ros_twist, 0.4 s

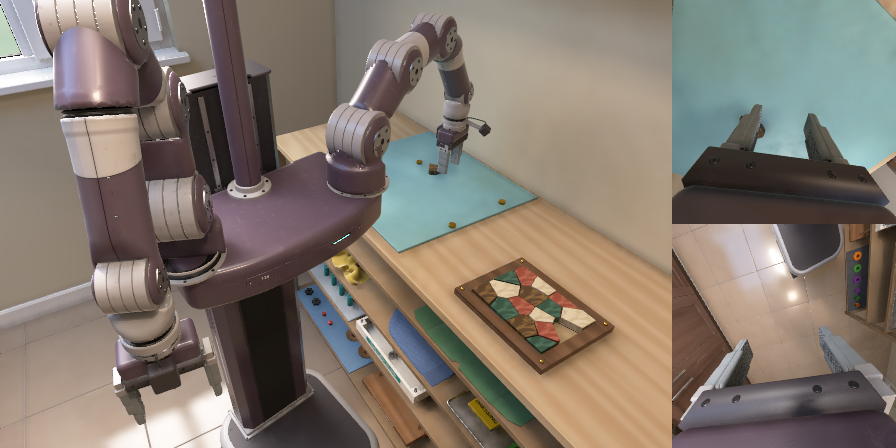R 247 -301 1068, 0 1 -100, 26 96 1, 94. L -66 657 945, 1 0 -100, 17 -98 0, 60. Base. Camera 680 -346 1645, -63 48 -60, 62 78 -2

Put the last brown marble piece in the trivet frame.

right_twist: {linear: {x: -0.002, y: 0.000, z: 0.000}, angular: {x: 0.00, y: 0.00, z: 0.00}}
right_gripper: {position: 0.094}
left_twist: {linear: {x: -0.172, y: 0.076, z: -0.046}, angular: {x: 0.00, y: -0.01, z: 0.37}}
left_gripper: {position: 0.060}
cmd_vel: {linear: {x: 0.000, y: 0.000}, angular: {z: 0.000}}
